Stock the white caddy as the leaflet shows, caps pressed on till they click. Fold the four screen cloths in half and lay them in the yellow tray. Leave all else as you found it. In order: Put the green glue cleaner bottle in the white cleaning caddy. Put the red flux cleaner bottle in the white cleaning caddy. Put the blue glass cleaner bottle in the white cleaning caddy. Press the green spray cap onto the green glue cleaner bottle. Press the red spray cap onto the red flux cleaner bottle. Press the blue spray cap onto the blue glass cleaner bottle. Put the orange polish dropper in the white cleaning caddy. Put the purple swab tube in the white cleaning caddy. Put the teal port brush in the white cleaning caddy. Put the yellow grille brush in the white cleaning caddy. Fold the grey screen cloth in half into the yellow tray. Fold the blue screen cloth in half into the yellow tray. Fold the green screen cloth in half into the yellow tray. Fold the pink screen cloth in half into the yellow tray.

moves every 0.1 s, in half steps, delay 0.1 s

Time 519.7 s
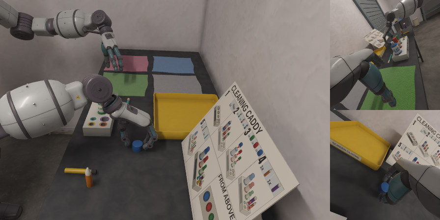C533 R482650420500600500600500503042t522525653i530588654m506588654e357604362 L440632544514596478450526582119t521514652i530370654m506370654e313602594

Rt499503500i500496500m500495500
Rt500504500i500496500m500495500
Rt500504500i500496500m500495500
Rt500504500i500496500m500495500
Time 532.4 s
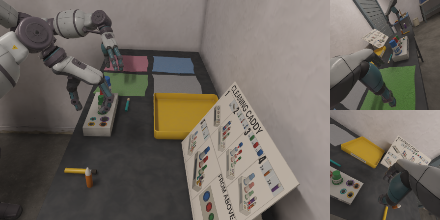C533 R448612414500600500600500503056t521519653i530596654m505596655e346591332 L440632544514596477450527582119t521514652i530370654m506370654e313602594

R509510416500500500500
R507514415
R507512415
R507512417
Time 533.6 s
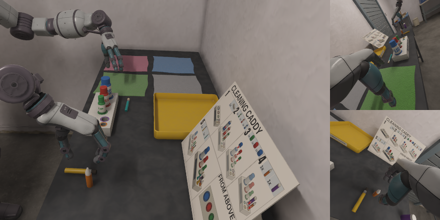C533 R451627377500600500600500503056t521519653i530596654m505596655e327584315 L440632544514596478450526582119t521514652i530370654m506370654e313602594

R500500500
hold
hold
R500508500t501504500i500497500m500496500
R500518500t501506500i500495500m500495500
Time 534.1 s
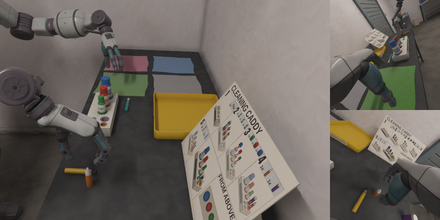C533 R451627377500600500600500503055t521520653i530595655m505595655e327584315 L440632544514596478450526582119t521514652i530370654m506370654e313602594

R500530500m500495500
R501536502t500505500i500495500m500496500
R501540502t500505499m500498499e498508505
R500540500498500501500t499500500i500499500m500499500
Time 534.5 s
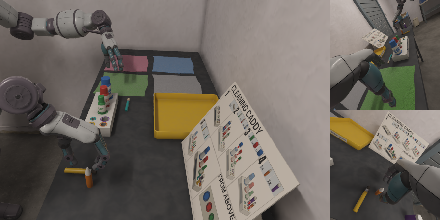C533 R451635377500600500600500503042t522527653i530589655m505589654e326586316 L440632544514596478450526582119t521514652i530370654m506370654e313602594

R500534500t500502500i500499500m500499500
R498530501t500508499i500494499m500497500
R500522500t500501500i500499500m501500500
R500516500t500498500i500501500m500501500
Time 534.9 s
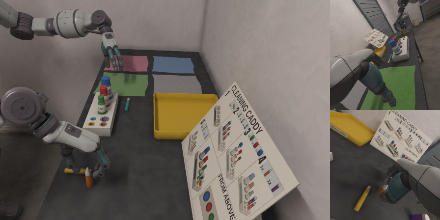C533 R451641377500600500600500503034t522532653i530585654m506587654e326588317 L440632544514596478450526582119t521514652i530370654m506370654e313602594

hold
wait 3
Rt500501500i500499500m500499500
Rt500504500i500496500m500495500
hold
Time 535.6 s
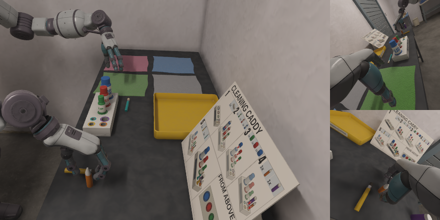C533 R450642377500600499600500503040t521528653i530588654m505589654e326588317 L440632544514596478450526582119t521514652i530370654m506370654e313602594

Rt500504500i500496500m500495500
Rt500503500i500496500m500495500
Rt500503500i500496500m500495500
Rt500503500i500496500m500495500
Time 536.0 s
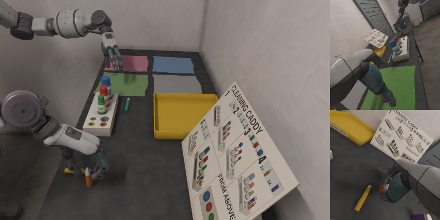C533 R450642377500600499600500503029t522533653i530583654m506582654e326588317 L440632544514596478450526582119t521514652i530370654m506370654e313602594

Rt500504500i500496500m500495500
Ri500496500m500495500
Rt500504500i500496500m500495500
Rt500504500i500496500m500495500
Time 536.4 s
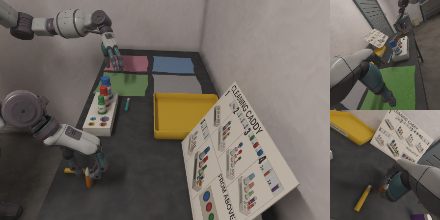C533 R450642377500600499600500503020t522537653i530578654m506576654e326588317 L440632544514596478450526582119t521514652i530370654m506370654e313602594

Rt499504500i500496500m500495500
Rt499504500i500496500m500495500
Rt500504500i500495500m500495500
Rt500499500i500495500m501500500
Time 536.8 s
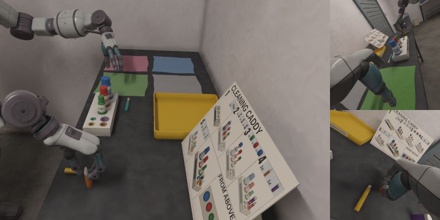C533 R450642377500600499600500503010t521541653i530573655m505570655e326588317 L440632544514596478450526582119t521514652i530370654m506370654e313602594

Rt500504499i500498499m500499499
Rt501510497i500496498m500498498
Rt501512497m500497499
Ri500495498
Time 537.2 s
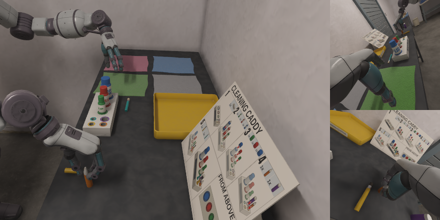C533 R450642377500600499600500503007t522542653i530571655m506569654e325588317 L440632544514596478450526582119t521514652i530370654m506370654e313602594

Ri500494498m500496499
Ri500493498
hold
hold
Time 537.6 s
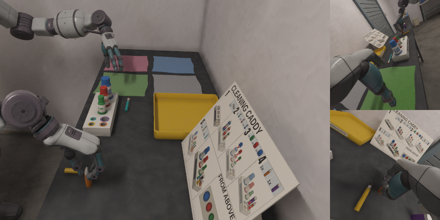C533 R450642377500600499600500503006t522543653i530570654m505568655e326588317 L440632544514596478450526582119t521514652i530370654m506370654e313602594

hold
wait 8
R500482500
R500460500
R501438502t500510497i499494498m501496498
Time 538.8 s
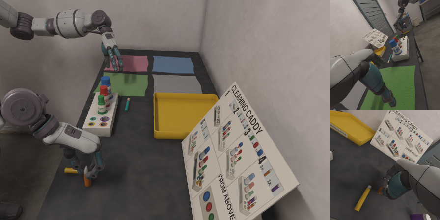C533 R451638377500600499600500503005t522543653i530570654m505568654e326587317 L440632544514596478450526582119t521514652i530370654m506370654e313602594

R499430509
R498438526502500499500
R498456543
R500476561
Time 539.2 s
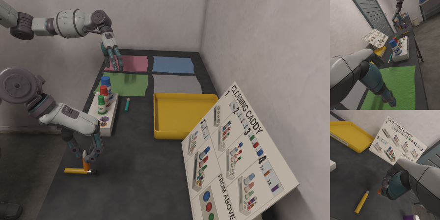C533 R450627381500600500600500503005t522543653i530570654m506568654e328585316 L440632544514596478450526582119t521514652i530370654m506370654e313602594

R501488576
R497498584e540524541
R498496585e540524543
R498496585e540526548
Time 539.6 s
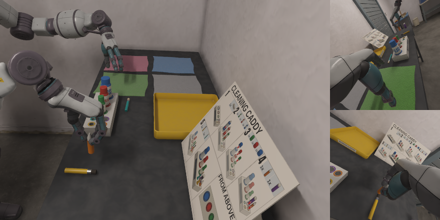C533 R450624399500600500600500503005t522543653i530570654m506568654e337590325 L440632544514596478450526582119t521514652i530370654m506370654e313602594

R498498585e537526553
R498500585e538526555
R500498585e539524557
R498500587e537524557
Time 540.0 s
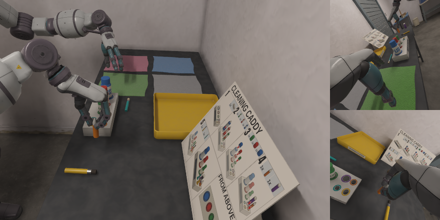C533 R450624417500600500600500503005t522543653i530570654m506568654e344596336 L440632544514596478450526582119t521514652i530370654m506370654e313602594

R500496585e537520559
R498498585e535518560
R498502581
R499510564
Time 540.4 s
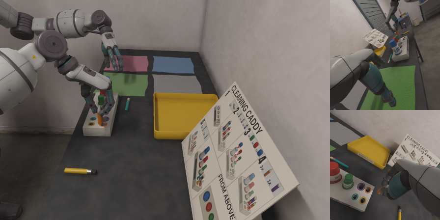C533 R449624433500600500600500503005t522543653i530570654m506568654e350599346 L440632544514596478450526582119t521514652i530370654m506370654e313602594

R500520542
R499528522
R500526506
R500516500
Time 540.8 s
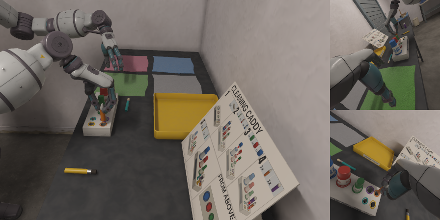C533 R449628441500600500600500503005t522543653i530570654m506568654e353603353 L440632544514596478450526582119t521514652i530370654m506370654e313602594

hold
R500500500
hold
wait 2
R497502499501500497500
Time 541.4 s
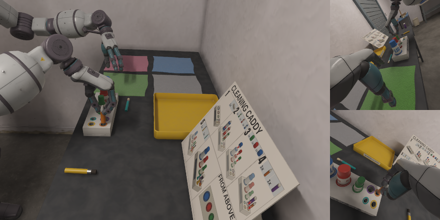C533 R449629441500600500600500503005t522543653i530570654m506568654e352603353 L440632544514596478450526582119t521514652i530370654m506370654e313602594

R494506502500500494500
R494510502500500494500
R496510501501500496500
R499510498
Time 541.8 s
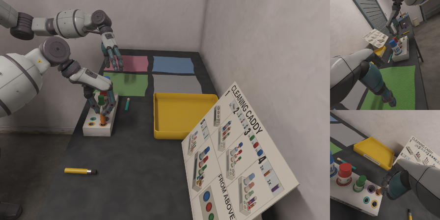C533 R448631441504600501600496503005t522543653i530570654m506568654e350605353 L440632544514596478450526582119t521514652i530370654m506370654e313602594

R500510500
R500512500
R500512500
R500510500
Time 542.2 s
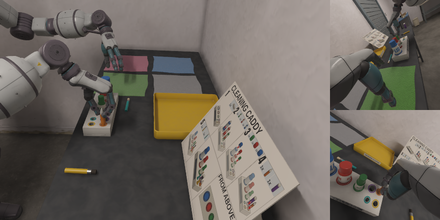C533 R449633441504600501600496503005t522543653i530570654m506568654e349605353 L440632544514596478450526582119t521514652i530370654m506370654e313602594

R500510500
R500512500
R500512500
R500510500
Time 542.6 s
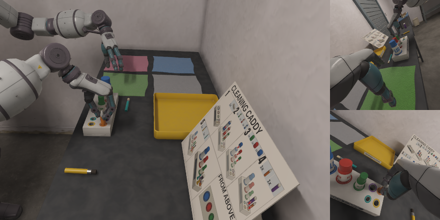C533 R449635441504600501600496503005t522543653i530570654m506568654e348606353 L440632544514596478450526582119t521514652i530370654m506370654e313602594

R500510500
R500510500
R500510500
R500510500e501498497
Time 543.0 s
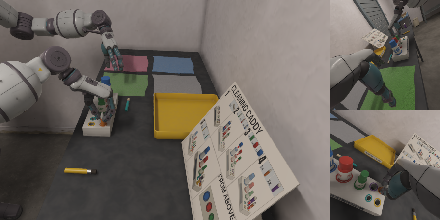C533 R448638441504600501600496503005t522543653i530570654m506568654e347607353 L440632544514596478450526582119t521514652i530370654m506370654e313602594

R500510500
R502508499
R502510499
R500510500
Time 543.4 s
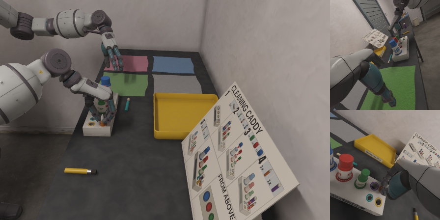C533 R449639441504600501600496503005t522543653i530570654m506568654e347607352 L440632544514596478450526582119t521514652i530370654m506370654e313602594

R500510500
R500510500
R500500500t500512497i500492497m500495498
hold
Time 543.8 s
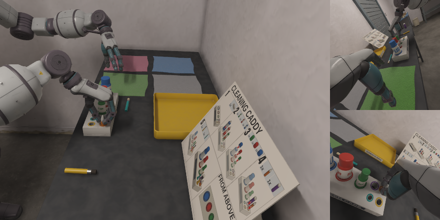C533 R448640441504600501600496503005t522544653i530570654m506568654e347607353 L440632544514596478450526582119t521514652i530370654m506370654e313602594

hold
Rt501512496i499492497m501495498
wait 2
Rt501510497i499493498
Rt500504499i500497499m500498499
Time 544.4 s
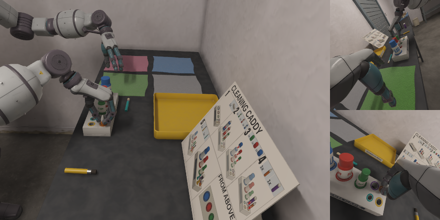C533 R449640441504600501600496503004t521544653i530570654m506568655e347607353 L440632544514596478450526582119t521514652i530370654m506370654e313602594

Rt500499500i501500500m500501500
Ri500501500
Rm500501500
Rt500499500i499501500m500501500
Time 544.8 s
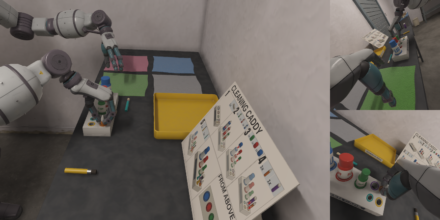C533 R449640441504600501600496503008t522542653i530571654m505569655e347607353 L440632544514596478450526582119t521514652i530370654m506370654e313602594

Rt500498500i500502500m500503500
Rt500494500i500507500m500508500
Rt500490500i500512500m500515500
Rt500489500i500513500m500515500
Rt500489500i500511500m500512500
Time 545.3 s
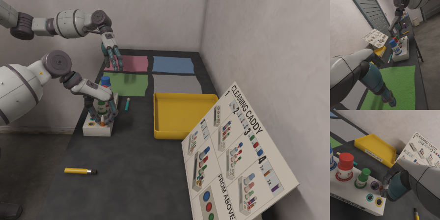C533 R449640441504600501600496503021t521536653i530578654m505577654e347607353 L440632544514596478450526582119t521514652i530370654m506370654e313602594

Rt500492500i500508500m500508500
Rt500496500i500504500
hold
hold
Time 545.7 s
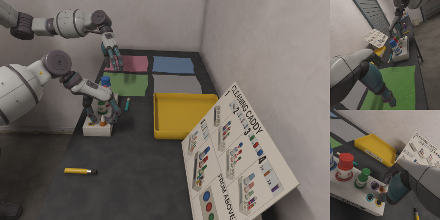C533 R449640441504600501600496503045t521525653i530590654m505591655e347607353 L440632544514596478450526582119t521514652i530370654m506370654e313602594

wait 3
R500498500
R500496500
hold
hold
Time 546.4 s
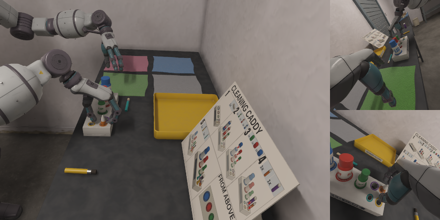C533 R449640441504600501600496503045t521525653i530590654m505591655e347607353 L440632544514596478450526582119t521514652i530370654m506370654e313602594

hold
R500480500
R499458498499500503500
R499436498499500504500
R497430492498500507500
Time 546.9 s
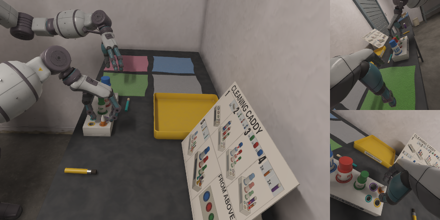C533 R449634441503600500600497503045t521525653i530590654m505591655e350605353 L440632544514596478450526582119t521514652i530370654m506370654e313602594

R498438475
R499456454499500504500e503474467
R496480434e484476448
R495492419e471478440
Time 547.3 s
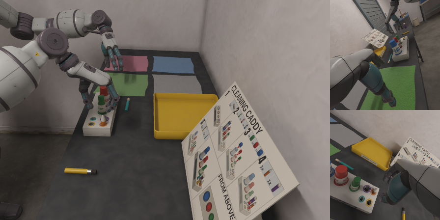C533 R448622434500600500600500503045t521525653i530590654m505591655e350600346 L440632545514596477450527582119t521514652i530370654m506370654e313602594

R495500411e461478437
R495500413e459476438
R495500413e459474438
R495502413
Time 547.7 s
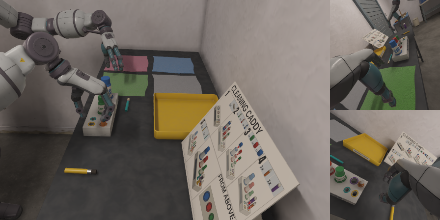C533 R447622418500600500600500503045t521525653i530590654m505591655e344596336 L440632544514596477450527582119t521514652i530370654m506370654e313602594

R497502412
R497498412
R495500413
R495500413
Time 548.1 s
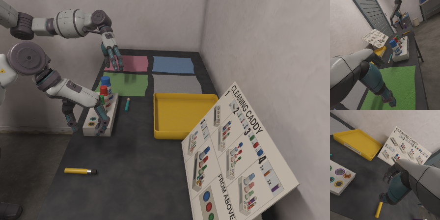C533 R446622397500600500600500503045t521525653i530590654m505591655e333589321 L440632544514596477450527582119t521514652i530370654m506370654e313602594

R495502413
R495500411e460458450
R495500411e460454452
R495500413
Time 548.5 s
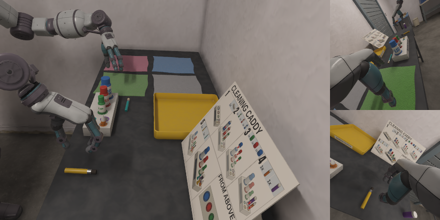C533 R445622378500600500600500503045t521525653i530590654m505591655e324580311 L440632544514596477450527582119t521514652i530370654m506370654e313602594

R495500413
R495500413
R495500413
R495502413
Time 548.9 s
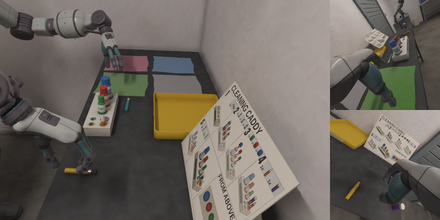C533 R444622362500600500600500503045t521525653i530590654m505591655e318574305 L440632544514596477450527582119t521514652i530370654m506370654e313602594

R495502413
R495500413
R497504417
R497514425
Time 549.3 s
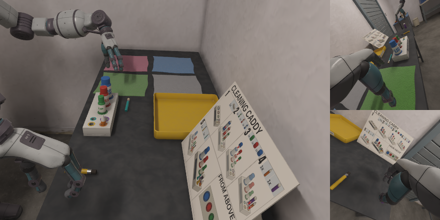C533 R443622341500600500600500503045t521525653i530590654m505591655e310563298 L440632544514596477450527582119t521514652i530370654m506370654e313602594

R498536446
R499554466
R499562485
R501560496e501520508
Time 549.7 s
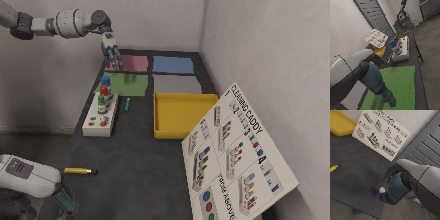C533 R443630331500600500600500503045t521525653i530590654m505591655e308564298 L440632544514596478450526582119t521514652i530370654m506370654e313602594

R501550502
R501534502
R500518500
hold
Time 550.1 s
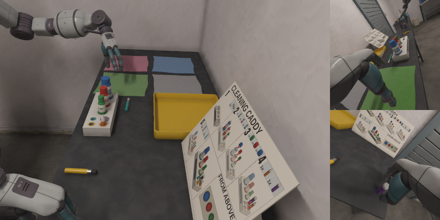C533 R443640331500600500600500503045t521525653i530590654m505591655e308567299 L440632544514596478450526582119t521514652i530370654m506370654e313602594

hold
L500500500
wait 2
Rt500504500i500497500m500496500
R503500501t500506500i500496500m500495500
Ri500496500m500495500
